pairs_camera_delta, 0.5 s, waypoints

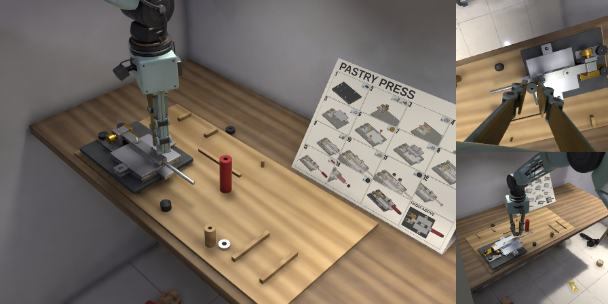R -160 -28 1240, 1 80 59, -35 -55 76, 25. Base. Camera 844, 0 -80 -60

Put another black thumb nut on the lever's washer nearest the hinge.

position x=-69 y=-38 z=+51 rotation rx=+0.3 ry=-4.7 rz=-2.9 grip=-9
